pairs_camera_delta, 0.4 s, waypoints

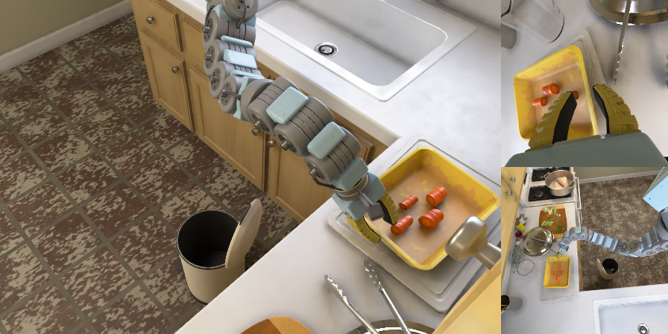R 263 122 895, 55 65 53, -71 69 -12, 33. Camera 1778, -1 -62 -78

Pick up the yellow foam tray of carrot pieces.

position x=+21 y=+31 z=+44 rotation rx=-0.2 ry=+0.1 rz=+0.0 grip=-1
